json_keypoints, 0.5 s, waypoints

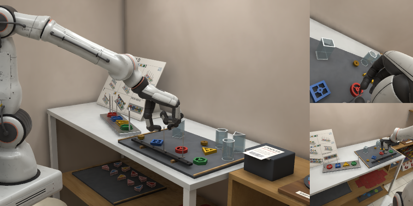R 399 -410 887, 6 -6 -100, 71 -70 9, 9, tips 24 45 154, 25 88 157, 9 62 105, -14 57 94, -30 55 85. Base. Camera -880 -1125 1350, 84 49 -24, 51 -86 0
{"arm": {"points": [391.5, -402.9, 1006.3, 388.8, -400.1, 885.5, 409.0, -420.2, 887.9], "thumb": [24.4, 45.1, 154.4], "index": [25.2, 88.0, 156.9], "middle": [9.3, 62.0, 105.1], "ring": [-13.8, 56.9, 94.2], "little": [-29.9, 55.2, 84.7]}, "base": [0.0, 0.0, 0.000]}

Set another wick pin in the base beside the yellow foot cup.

{"arm": {"points": [391.4, -403.1, 1001.3, 392.0, -403.4, 880.8, 406.1, -417.5, 882.6], "thumb": [24.4, 50.4, 154.5], "index": [26.4, 78.4, 156.9], "middle": [9.2, 62.1, 105.4], "ring": [-14.0, 56.8, 93.7], "little": [-30.0, 55.6, 84.5]}, "base": [0.1, -0.6, 0.000]}
